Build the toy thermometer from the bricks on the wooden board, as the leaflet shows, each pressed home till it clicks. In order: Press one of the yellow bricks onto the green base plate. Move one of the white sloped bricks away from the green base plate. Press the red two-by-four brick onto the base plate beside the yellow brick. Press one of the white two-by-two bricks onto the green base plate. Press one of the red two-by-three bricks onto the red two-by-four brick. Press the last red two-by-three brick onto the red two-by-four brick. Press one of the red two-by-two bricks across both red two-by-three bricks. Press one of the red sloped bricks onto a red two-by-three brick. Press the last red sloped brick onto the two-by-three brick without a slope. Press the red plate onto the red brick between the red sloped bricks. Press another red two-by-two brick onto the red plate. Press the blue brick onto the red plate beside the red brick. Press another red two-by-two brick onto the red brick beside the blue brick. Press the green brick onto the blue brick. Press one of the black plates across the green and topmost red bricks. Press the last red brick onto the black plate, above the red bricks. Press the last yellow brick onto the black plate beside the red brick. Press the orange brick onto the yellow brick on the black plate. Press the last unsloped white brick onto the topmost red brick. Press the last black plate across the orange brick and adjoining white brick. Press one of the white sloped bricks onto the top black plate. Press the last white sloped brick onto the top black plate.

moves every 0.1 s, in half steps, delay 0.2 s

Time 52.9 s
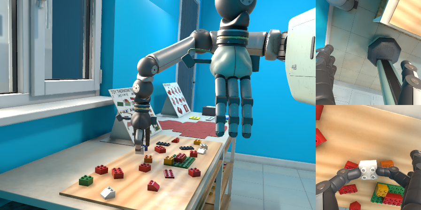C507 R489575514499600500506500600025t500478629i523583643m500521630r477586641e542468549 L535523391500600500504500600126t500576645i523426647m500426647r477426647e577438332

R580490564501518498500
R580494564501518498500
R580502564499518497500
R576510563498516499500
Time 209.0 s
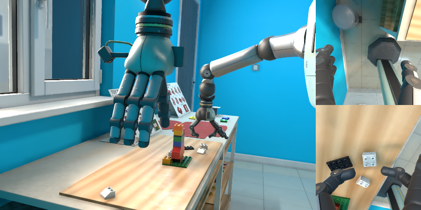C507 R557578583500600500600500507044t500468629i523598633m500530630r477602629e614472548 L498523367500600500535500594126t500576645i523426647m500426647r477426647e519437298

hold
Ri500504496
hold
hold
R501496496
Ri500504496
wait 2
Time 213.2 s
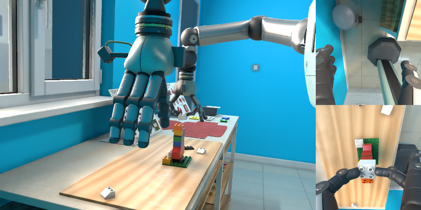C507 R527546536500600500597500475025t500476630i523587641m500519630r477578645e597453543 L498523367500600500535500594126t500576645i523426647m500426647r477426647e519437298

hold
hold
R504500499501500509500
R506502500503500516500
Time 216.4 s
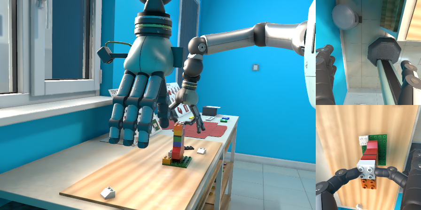C507 R525553533486599504595514473025t500475629i523589640m500518628r477578645e604459545 L497523367500600500535500594126t500576645i523426647m500426647r477426647e519438298

R508502496
R509502497
hold
R503504497
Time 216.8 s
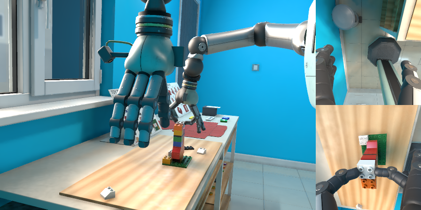C507 R526553533486599505595515473025t500475630i523589640m500518629r477578645e604459545 L498523367500600500535500594126t500576645i523426647m500426647r477426647e519438298

R501514498
R502522501
R503522499
R504522499
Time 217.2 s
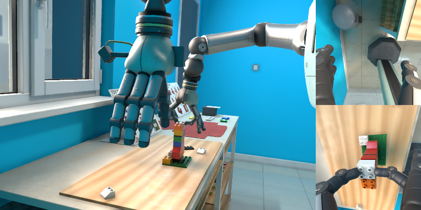C507 R526553533486599505595515473025t500475630i523589640m500518629r477578645e604459545 L498523367500600500535500594126t500576645i523426647m500426647r477426647e519438298

hold
hold
R504508499e491494497
R504496499
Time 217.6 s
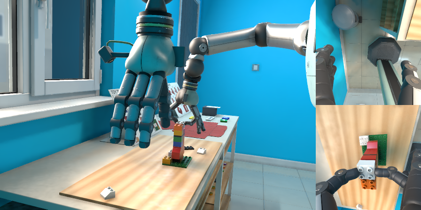C507 R526553533485599505595516473025t500475629i523589640m500518628r477578645e604459545 L498523367500600500535500594126t500576645i523426647m500426647r477426647e519438298

R503488499
R503478499
R502468501
R504466501
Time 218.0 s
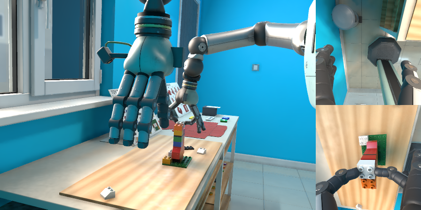C507 R526553533486599504595514473025t500475630i523589640m500518629r477578645e604458545 L497523367500600500535500594126t500576645i523426647m500426647r477426647e519438298

R502478501
hold
R502498501
hold
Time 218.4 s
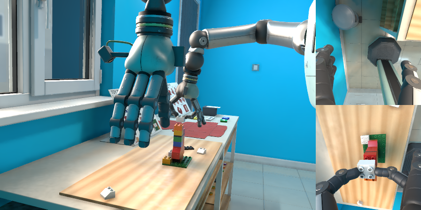C507 R526547534486599504595514473025t500476630i523589640m500518629r477578645e605456545 L498523367500600500535500594126t500576645i523426647m500426647r477426647e519438298

hold
hold
R503500499
hold
hold
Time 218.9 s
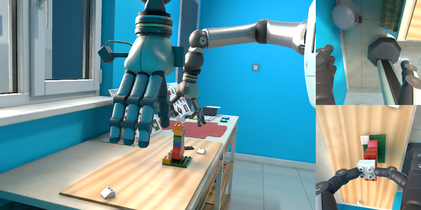C507 R526547534487599504595514473025t500476630i523589640m500518629r477578645e605456545 L498523367500600500535500594126t500576645i523426647m500426647r477426647e519438298

hold
R503504497
R503510497502500501500
R503516497
R501520496
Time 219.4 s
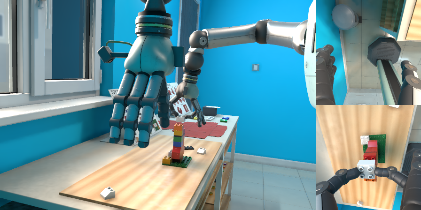C507 R526547534487599504595514473025t500476630i523589640m500518629r477578645e605456545 L498523367500600500535500594126t500576645i523426647m500426647r477426647e519438298

R501520498
R501518498
R499512497
R497504497t500521487m500471480
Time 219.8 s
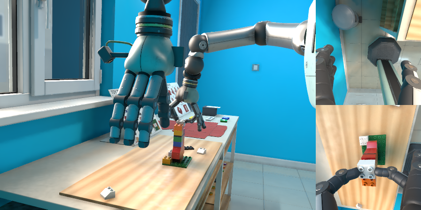C507 R526552533486599505595514473025t500476630i523589640m500518629r477578645e604458545 L498523367500600500535500594126t500576645i523426647m500426647r477426647e519438298

R499500496
R504500495
R505502497
R505502497
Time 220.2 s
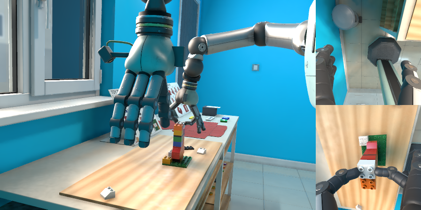C507 R526553533486599505595514473025t500476630i523589640m500518629r477578645e604458545 L498523367500600500535500594126t500576645i523426647m500426647r477426647e519438298

hold
R503504497
R501514498500500500500
R501522498
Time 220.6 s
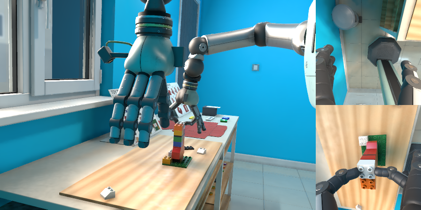C507 R526553533486599505595515473025t500475630i523589640m500518629r477578645e604459545 L498523367500600500535500594126t500576645i523426647m500426647r477426647e519438298

R503518499
R503518499m500472482
hold
hold
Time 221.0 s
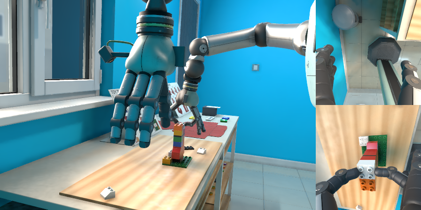C507 R526554533485599506595516473025t500475629i523589640m500518628r477578645e604459545 L498523367500600500535500594126t500576645i523426647m500426647r477426647e519437298

R503506499t500517491m500478488
R503498499t500506497m500491497
R503498499t500499500m500499500
Rm500501500
Rt500499500
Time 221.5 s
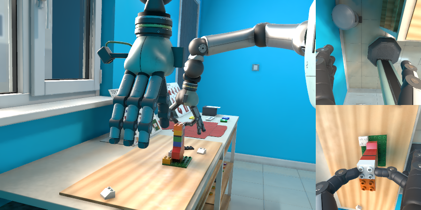C507 R526554533486599505595515473025t500475630i523589640m500517629r477578645e604459545 L497523367500600500535500594126t500576645i523426647m500426647r477426647e519438298

Rt500498500m500502500
R501492498t500496500i500501499m500504500r500502499
R501486498t500493500i500505496m500508501r500509496
R503478499t500493500i500508494m500510501r500513493e499486497
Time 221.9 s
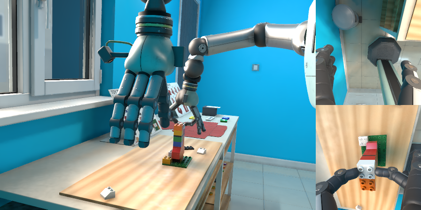C507 R526554533486599505595515473027t500474629i523589640m500519629r477578645e604459545 L498523367500600500535500594126t500576645i523426647m500426647r477426647e519438298

R504472499t500496500i500510493r500517490
R502474501500504500500i500509493m500505501r500516490
R504480501500510500500i500507494r500512491
R504480508500518500500r500507494
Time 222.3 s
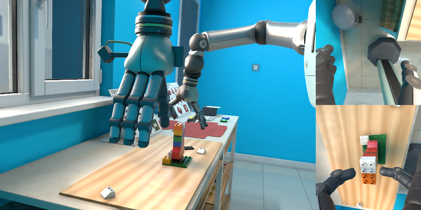C507 R526549533486599505595515473043t500468629i523597634m500528630r477592637e605457545 L498523367500600500535500594126t500576645i523426647m500426647r477426647e519437298

R506478515500526500500t500501500r500504497
R506478521502536501500i500504497
R508478526502544501500r500501499
R509478530502554501500
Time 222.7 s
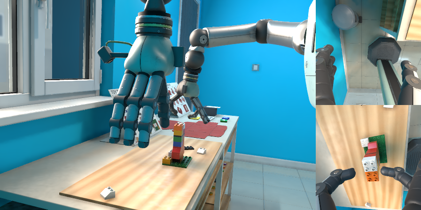C507 R527545536487599508590515458044t500468629i523600632m500529630r477602629e606456545 L498523367500600500535500594126t500576645i523426647m500426647r477426647e519437298

R510480535502562501500i500501499
R511484535502566501500r500502498e487482494
R513488538501570503500r500502498e486474491
R511490537503570503500e484484492
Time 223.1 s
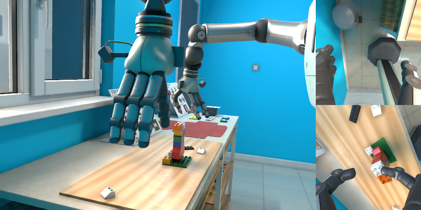C507 R528541542490599513569516429043t500468629i523603629m500529630r477599632e605455545 L498523367500600500535500594126t500576645i523426647m500426647r477426647e519437298

R510494539503570503500e480484491
R510496539501572503500e478484491
R510498539501570503500r500505496e479494493
R512504540503572503500e480502496
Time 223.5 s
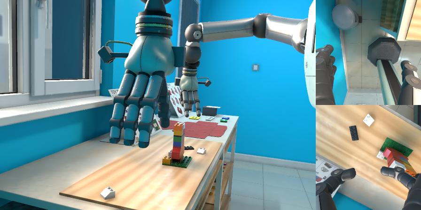C507 R530539552498598518516518403043t500468629i523603629m500529630r477598634e603451543 L498523367500600500535500594126t500576645i523426647m500426647r477426647e519438298

R513508538503570505500r500503498
R511510537503570505500r500503497
R509514537501570504500
R510518535501570504500
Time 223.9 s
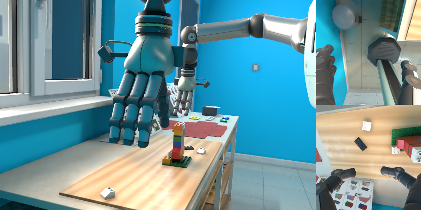C507 R532540560505598519468519407043t500468629i523603629m500529630r477601631e600451543 L498523367500600500535500594126t500576645i523426647m500426647r477426647e519437298

R510522533503570505500
R509526530502570507500
R508528526502570507500e480520498
R509532524502572507500e478522497
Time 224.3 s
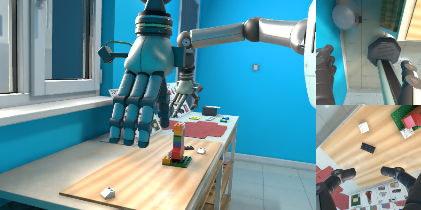C507 R534545568511598515425518437043t500468629i523603629m500529630r477602629e596455542 L498523367500600500535500594126t500576645i523426647m500426647r477426647e519438298

R506532521502570507500e480526498
R506534519501570509500e484526499
R507536517501570509500
R506536513501568509500
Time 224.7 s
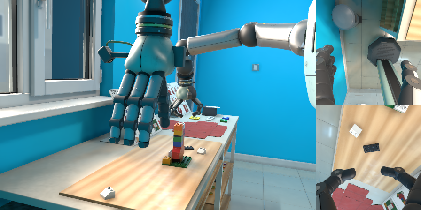C507 R536553574513599509401514492043t500468629i523603629m500529630r477602629e592460542 L498523367500600500535500594126t500576645i523426647m500426647r477426647e519437298

R504536512501570509500
R505538510501570509500
R504540506501570511500
R505540504501568511500
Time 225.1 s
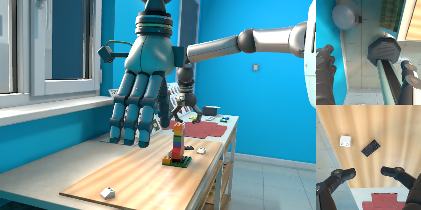C507 R536562577511599503411508545043t500468629i523603629m500529630r477602629e591466543 L498523367500600500535500594126t500576645i523426647m500426647r477426647e519438298

R505536504501562509500
R503532503501554509500
R502530501499548508500
R503524499500538506500e503512503
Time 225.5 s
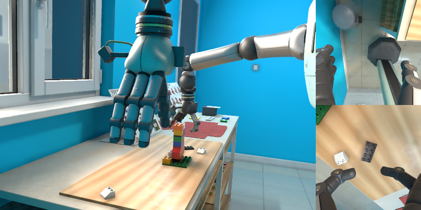C507 R537571579505600500443502582043t500468629i523603629m500529630r477602629e593473544 L498523367500600500535500594126t500576645i523426647m500426647r477426647e519438298

R503518499501528504500
R501512498501520504500
R503510499501512503500
R503506499
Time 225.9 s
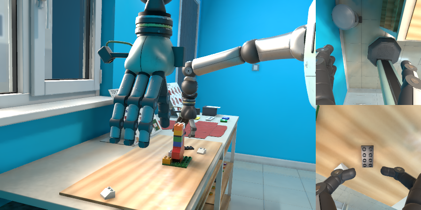C507 R537576579501600500467501594043t500468629i523603629m500529630r477602629e596476544 L498523367500600500535500594126t500576645i523426647m500426647r477426647e519438298

hold
hold
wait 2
R500524494
R499548491500502500500
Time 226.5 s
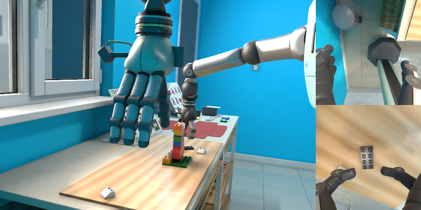C507 R537578579500600500470500596043t500468629i523603629m500529630r477602629e596477544 L498523367500600500535500594126t500576645i523426647m500426647r477426647e519438298

R500552494
R501540498
R501528498
R503520497
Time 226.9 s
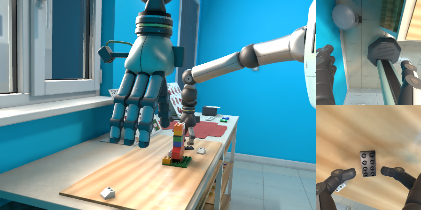C507 R537586578500600500471500596043t500468629i523603629m500529630r477602629e594481543 L498523367500600500535500594126t500576645i523426647m500426647r477426647e519438298

R503512497
R501506498
hold
hold
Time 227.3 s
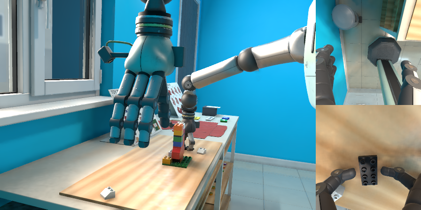C507 R537591578500600500471500596043t500468629i523603629m500529630r477602629e593484543 L498523367500600500535500594126t500576645i523426647m500426647r477426647e519438298

R501498498t500503500m500499500
R501496498t500506500m500496500
hold
R503494499t500505500m500496500
